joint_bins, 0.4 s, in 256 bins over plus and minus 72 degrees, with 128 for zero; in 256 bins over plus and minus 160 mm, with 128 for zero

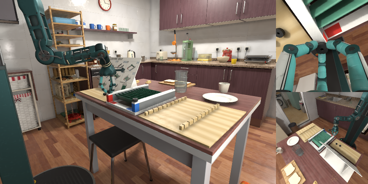R joints 31 0 100 36 -83 116, 393 -112 89, -1 0 -100, -82 -57 1, 22, tips 0 -20 153, 17 10 152, -17 10 153. Torso joints 794. Base. Camera -55 -935 322, 61 75 -26, 77 -64 -2

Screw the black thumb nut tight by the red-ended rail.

117 121 136 94 157 193 42 128 117 131 137 133 132 116 136 134 128 128 128 128
